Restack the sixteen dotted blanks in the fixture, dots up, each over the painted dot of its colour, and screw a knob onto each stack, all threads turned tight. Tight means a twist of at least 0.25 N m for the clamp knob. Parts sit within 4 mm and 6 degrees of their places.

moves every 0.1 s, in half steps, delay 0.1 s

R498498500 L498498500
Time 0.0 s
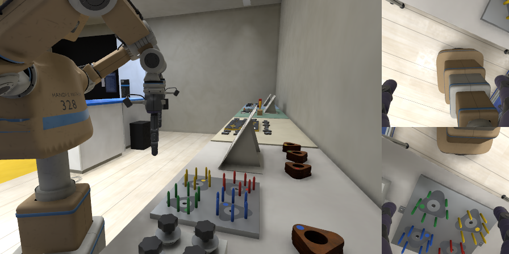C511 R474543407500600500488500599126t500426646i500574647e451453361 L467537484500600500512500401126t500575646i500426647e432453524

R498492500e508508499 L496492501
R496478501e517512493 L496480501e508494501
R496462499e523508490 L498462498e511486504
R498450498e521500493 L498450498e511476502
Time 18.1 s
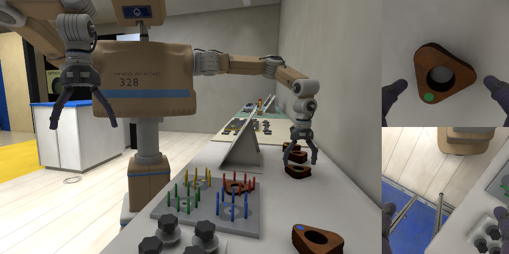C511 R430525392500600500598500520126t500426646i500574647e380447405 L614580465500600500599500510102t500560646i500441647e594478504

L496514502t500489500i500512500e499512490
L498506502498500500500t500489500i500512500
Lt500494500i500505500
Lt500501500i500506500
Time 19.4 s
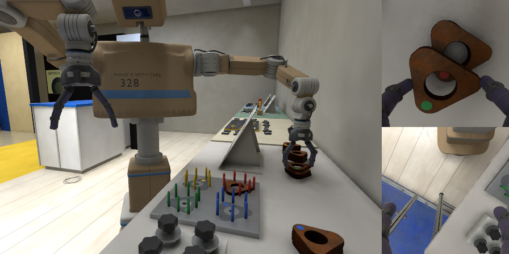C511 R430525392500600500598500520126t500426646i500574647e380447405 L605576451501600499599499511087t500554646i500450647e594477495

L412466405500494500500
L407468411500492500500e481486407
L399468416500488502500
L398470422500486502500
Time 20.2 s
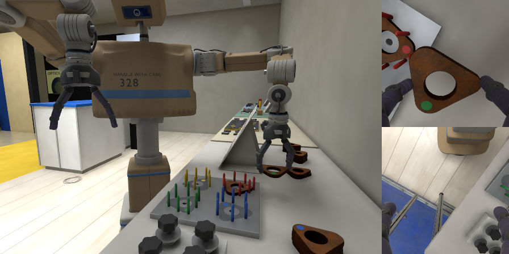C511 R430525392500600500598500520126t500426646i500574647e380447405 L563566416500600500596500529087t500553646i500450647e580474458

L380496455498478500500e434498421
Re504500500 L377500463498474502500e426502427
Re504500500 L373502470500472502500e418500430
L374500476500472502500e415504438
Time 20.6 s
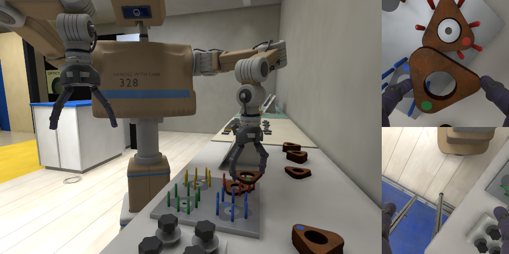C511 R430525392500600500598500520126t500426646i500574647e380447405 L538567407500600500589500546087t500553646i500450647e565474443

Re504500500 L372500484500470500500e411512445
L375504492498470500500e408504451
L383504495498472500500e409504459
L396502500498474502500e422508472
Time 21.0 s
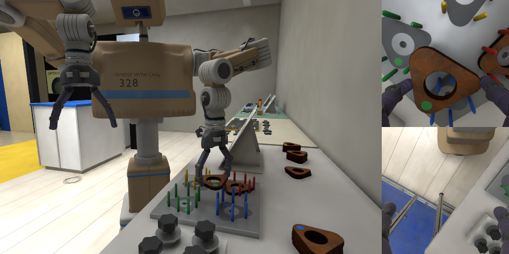C511 R430525392500600500598500520126t500426646i500574647e380446405 L512569403501600500577499563087t500553646i500450647e546475432

L418500504500480502500
L446498502500486502500
L474498502498492500500
hold
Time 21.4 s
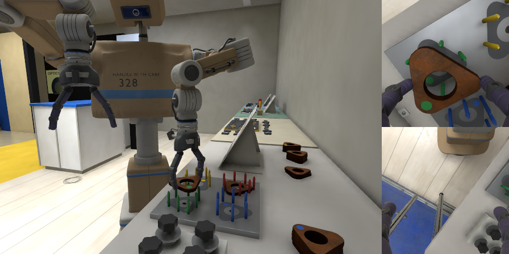C511 R430525392500600500598500520126t500426646i500574647e380446405 L496570403500600500568500573087t500553646i500450647e536477429

L500494504
L502494504500500502500
hold
L500498504
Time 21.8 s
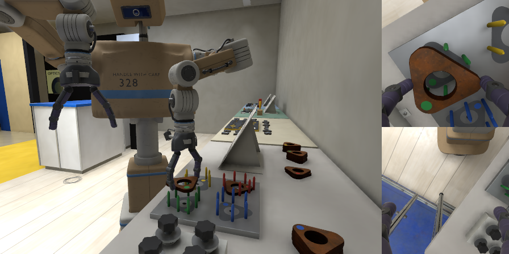C511 R430525392500600500598500520126t500426646i500574647e380446405 L496570403500600500567500574087t500553646i500450647e536477430

L500508502
L502520502
L502528502
L500530502
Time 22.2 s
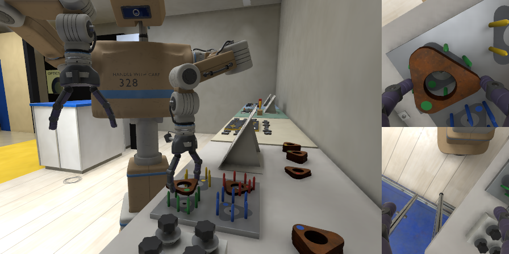C511 R430525392500600500598500520126t500426646i500574647e380446405 L496573403500600500567500574087t500553646i500450647e536480430

L500530504
L500528504
L500528502
L500526502t500485500i500523498
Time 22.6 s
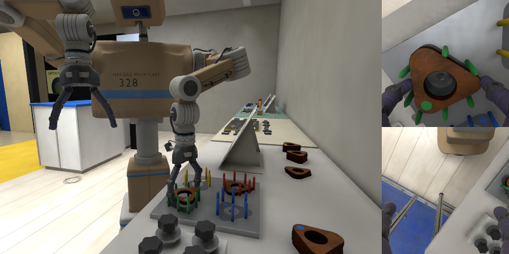C511 R430525392500600500598500520126t500426646i500574647e380446405 L496581403500600500567500574087t500553646i500450647e534485430

L500516502t500495500i500508500
L500504502t500501500i500499500
Lt500503500i500497500
L500498504t500504500i500495500
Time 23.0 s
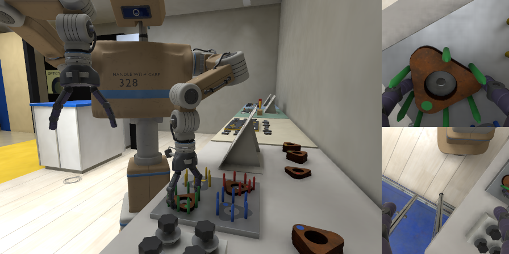C511 R430525392500600500598500520126t500426646i500574647e380446405 L496584403500600500568501574090t500556646i500449647e534487430

Lt500506500i500491500
Lt500504500i500491500
Lt500501500i500492500
Li500498500
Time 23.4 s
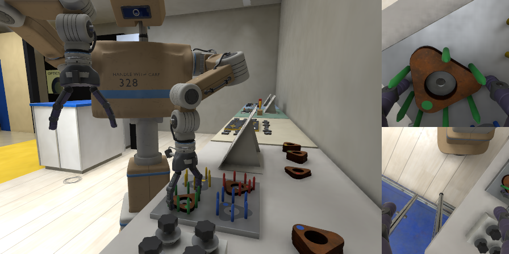C511 R430525392500600500598500520126t500426646i500574647e380446405 L496584403500600500567501574104t500561646i500441647e534487430

L502498504t500499500i500501500
L504498506
Lt500499500i500501500
Lt500495501i500506501
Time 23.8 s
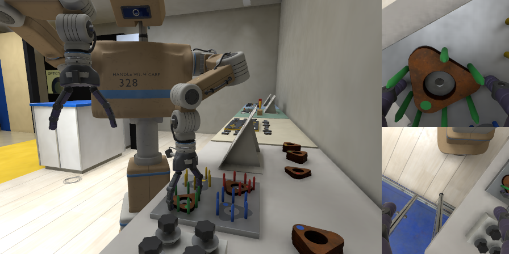C511 R430525392500600500598500520126t500426646i500574647e380446405 L496584403500600500567501574103t500560646i500440647e534487430

Lt500491501i500511502
Lt500489501i500515502
L500488504t500487500i500519501
L500464504
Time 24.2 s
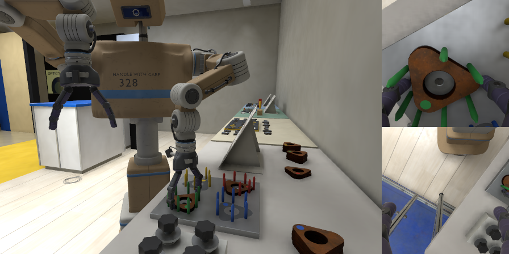C511 R430525392500600500598500520126t500426646i500574647e380446405 L496583403500600500568501574089t500552647i500447648e535486430

L502440502500502500500t500497500i500505500
L508420503t500501499i500499499
L531430510502508500500i500498499e533448505
L568460519502518500500t500507500i500494499
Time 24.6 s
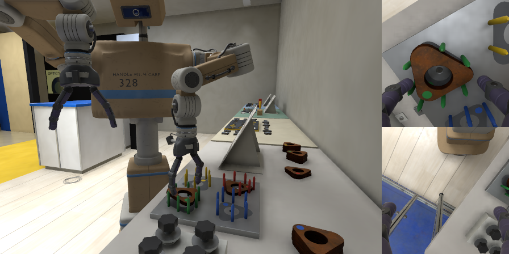C511 R430525392500600500598500520126t500426646i500574647e380446405 L499570404500600500570501572088t500552646i500448648e540477430

L598482526502526500500t500506500
L596492525500524500500
L553496516500514500500
hold
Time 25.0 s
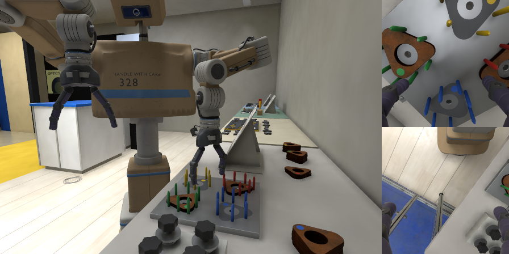C511 R431525392500600500598500520126t500426646i500574647e380446405 L516568408499600500580501560099t500558646i500443647e555474436

L498498502
hold
hold
L504498504500502500500
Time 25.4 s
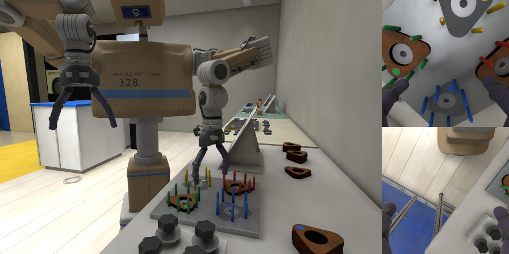C511 R430525392500600500598500520126t500426646i500574647e380446405 L516568408500600500580500560099t500558646i500443647e555474436

L525496506500510500500
L551494508500518500500
L581492512500528500500
L604492518500538500500
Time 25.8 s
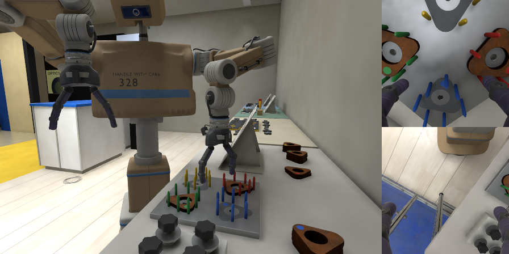C511 R430525392500600500598500520126t500426646i500574647e380446405 L526567409500600500587500550099t500558646i500443647e562473440

L610492524500542500500
L609492530500544500500e560480555
L607494536500544500500
L603494540500544500500
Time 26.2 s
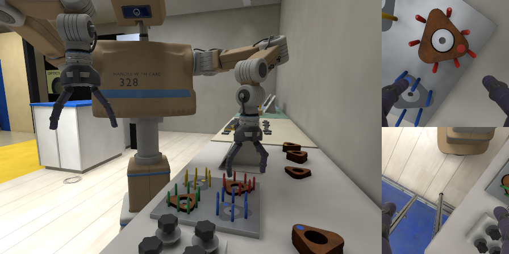C511 R430525392500600500598500520126t500426646i500574647e380446405 L550567414499600500598501520099t500558646i500443647e576469453

L604496546500546498500
L600498550500548498500
L595502555500546498500
L593508563500546498500e536514571
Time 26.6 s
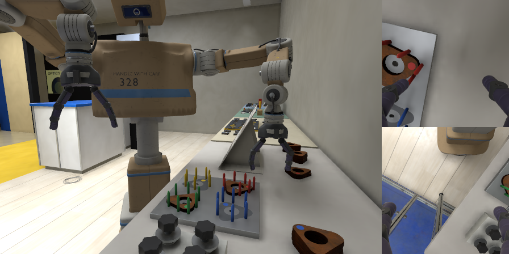C511 R431525392500600500598500520126t500426646i500574647e380446405 L571567424499600500599501486099t500558646i500443647e586469469

L588512569500546498500e534522578
L584516574500546500500e526524574
L580518576500544500500e520520571
L576520580500544498500e513520569
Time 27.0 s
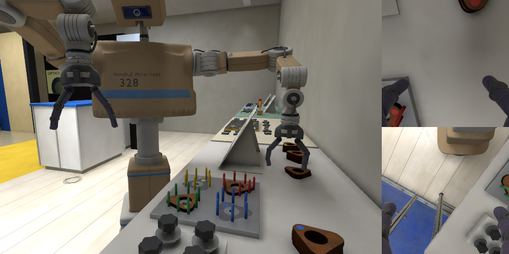C511 R431525392500600500598500520126t500426646i500574647e380446405 L590571439498600500589501455099t500558646i500443647e592473486

L571520585500544498500e509520569
L567520587500544498500
L561520588500540498500
L548516577500534498500
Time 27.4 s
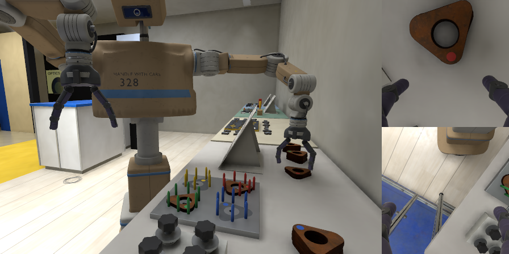C511 R430525392500600500598500520126t500426646i500574647e380446405 L605576457499600500571501430099t500558646i500443647e594477501

L537512563500528498500
L523508542500520498500
L510502523
hold
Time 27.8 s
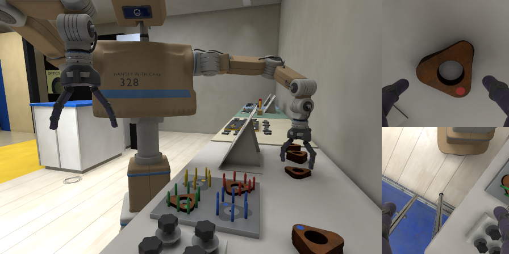C511 R430525392500600500598500520126t500426646i500574647e380446405 L611578467500600500560500420099t500558646i500443647e594478508

hold
L498496500500500500500
hold
hold
hold
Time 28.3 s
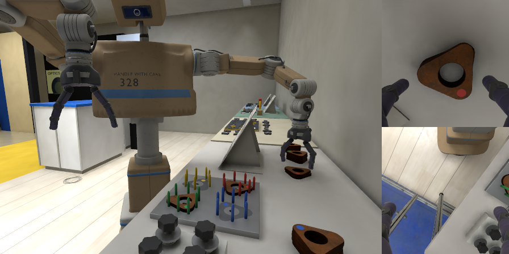C511 R430525392500600500598500520126t500426646i500574647e380446405 L611578467500600500560500420099t500558646i500443647e594478508

hold
L496496500
L494496500
hold
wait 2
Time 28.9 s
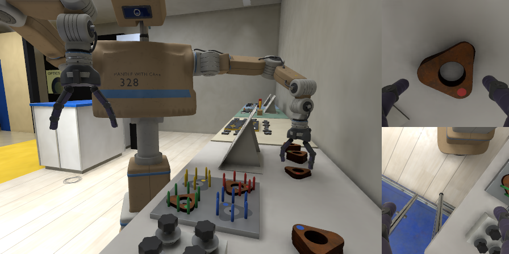C511 R430525392500600500598500520126t500426646i500574647e380446405 L611578466500600500560500420099t500558646i500443647e594478508

L498510502
L498526504
L496532502
L496528502t500491500i500505500
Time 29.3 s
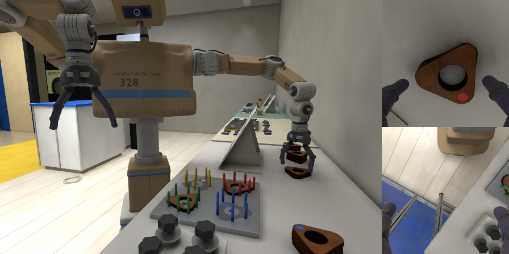C511 R430525392500600500598500520126t500426646i500574647e380446405 L611583467500600501560501420099t500558646i500443647e594479505

L498516502t500486500i500511500
L498506502i500511500
Lt500504500i500504500
Lt500498500i500509500
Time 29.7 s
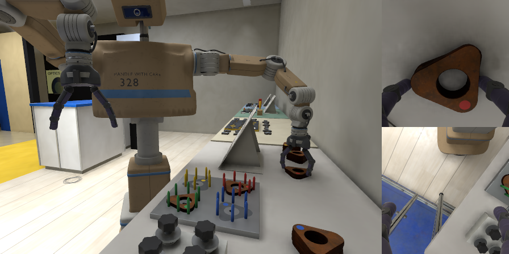C511 R430525392500600500598500520126t500426646i500574647e380446405 L611586467500600500560500420088t500552646i500448647e594479504

Lt500489500i500520500
Lt500480499i500527498
L498494500
L496478494500496500500t500478499i500529497
L489460483500490500500
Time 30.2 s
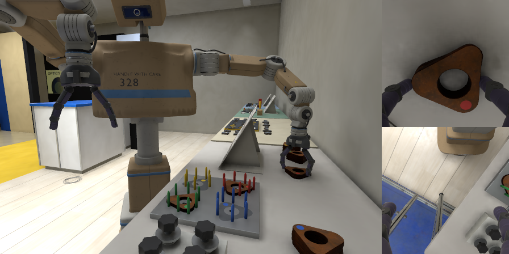C511 R431525392500600500598500520126t500426646i500574647e380446405 L611586467500600501561501420085t500551646i500450647e594479504

L477456460500476500500
L465460441500462500500
L456464427500452500500
L448464422500446500500
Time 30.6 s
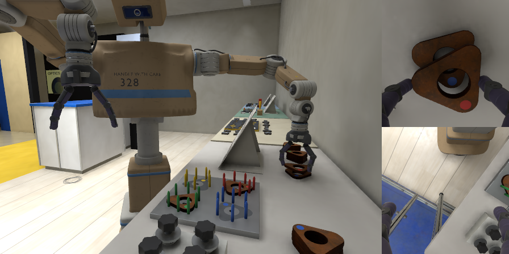C511 R430525392500600500598500520126t500426646i500574647e380446405 L606578457499600500576501435085t500551646i500450647e594477499

L444468428500446500500
L438468431500444500500
L433470435500442500500
L429470439500442500500
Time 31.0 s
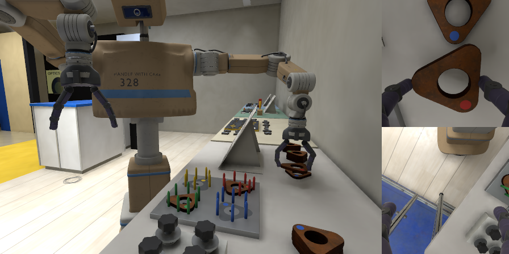C511 R430525392500600500598500520126t500426646i500574647e380446405 L594572441500600500595500470085t500551646i500450647e593476487

L426472446500442500500
L422474450500440500500
L419478458500440500500
L413482465500440500500
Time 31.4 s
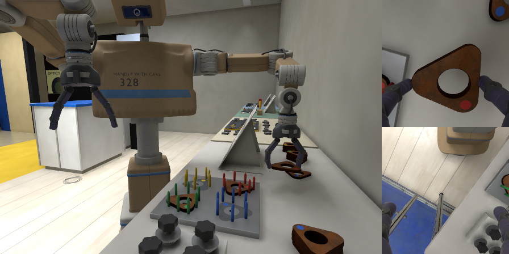C511 R430525392500600500598500520126t500426646i500574647e380446405 L578568429500600500599500513085t500551646i500450647e589476475

L410492473500442502500e476498444
L408498477500442502500e472500444
L406502481500442500500e467504442
L405504489500444500500e463500439
